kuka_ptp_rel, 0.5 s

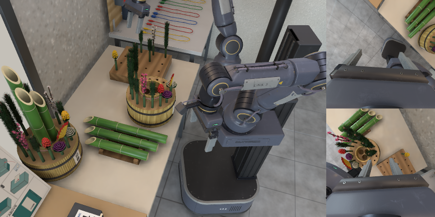R joints -1 18 11 77 -14 76 -31, 516 -201 424, 21 19 -96, 67 -75 -1, 52. L joints -23 -15 -31 95 -28 92 5, 296 404 433, 3 1 -100, 26 -97 0, 110. Torso joints 526. Base. Camera 465 936 1142, -6 -67 -74, -100 5 3

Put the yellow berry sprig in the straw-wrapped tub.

R: PTP_REL {A1 6.05, A2 9.95, A3 -6.32, A4 -7.48, A5 -1.40, A6 -4.55, A7 4.63}
R: GRIP(52.3)
L: PTP_REL {A1 0.01, A2 -0.07, A3 0.02, A4 0.04, A5 -0.03, A6 0.01, A7 0.00}
